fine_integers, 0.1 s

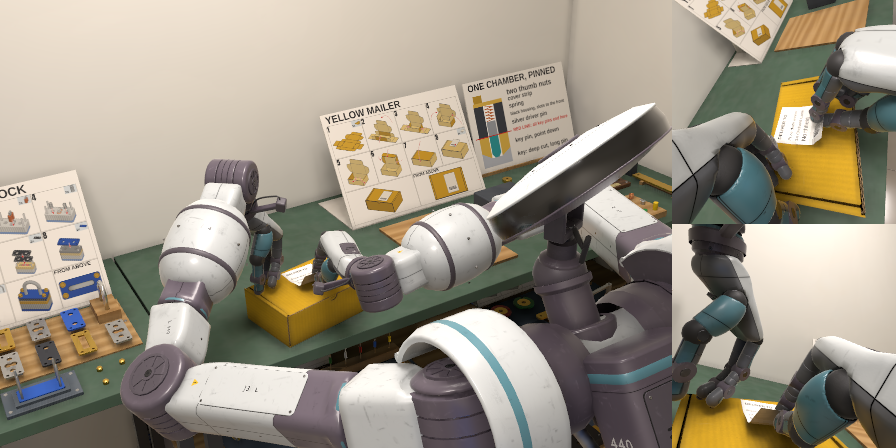R 785 54 991, 66 8 -75, 73 -32 61, 0, tips 20 50 152, 25 63 155, 9 56 78. L 816 166 990, -20 20 -96, -68 67 28, 30, tips 21 -33 153, 30 -83 155, 6 -83 154. Base. Camera -561 690 1849, 80 -40 -45, -47 -88 -5
78517,5393,99101,21263,15779,8728,0,2040,4973,15229,2522,6324,15454,852,5629,7801,81568,16606,98979,11614,-27782,-3977,2981,2147,-3288,15331,3012,-8293,15482,579,-8325,15398,0,0,0

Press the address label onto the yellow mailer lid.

78718,5394,99501,21256,15766,8708,23,2833,6098,14918,2626,5302,15146,851,5629,7767,81369,16495,97477,11694,-27739,-3935,3010,2143,-3278,15330,3011,-8372,15450,579,-8336,15404,11,1,-2
